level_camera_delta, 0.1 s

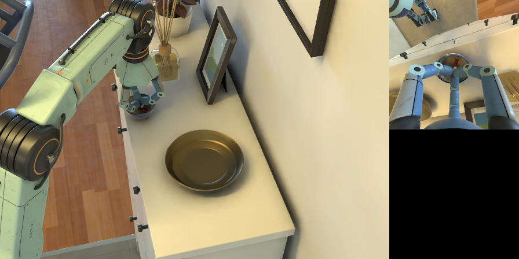R -119 936 933, 0 100 0, 55 0 83, 3, tips 0 -12 132, 5 4 132, -8 5 131. Camera 964, 1 74 67, 100 -1 0

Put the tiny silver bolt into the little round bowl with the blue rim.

R500500500500500500497t500500498i500499499m499500500
